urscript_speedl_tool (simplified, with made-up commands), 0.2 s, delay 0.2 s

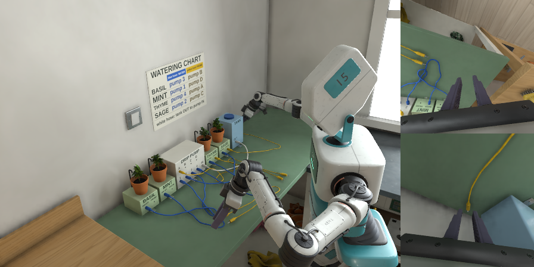R 172 913 1906, -56 82 13, -23 0 -97, 28. L 8 820 939, -46 88 8, -19 -1 -98, 31. Base. Camera 955, -3 44 90, 100 6 0

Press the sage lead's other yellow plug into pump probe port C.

right: speedl(in_tool([0.022, 0.001, 0.030, 0.00, 0.00, 0.00]), a=5)
right: rq_move(199)
left: speedl(in_tool([0.000, 0.000, 0.000, 0.00, 0.00, 0.00]), a=5)
left: rq_move(194)
set_base([0.000, 0.000, 0.00])
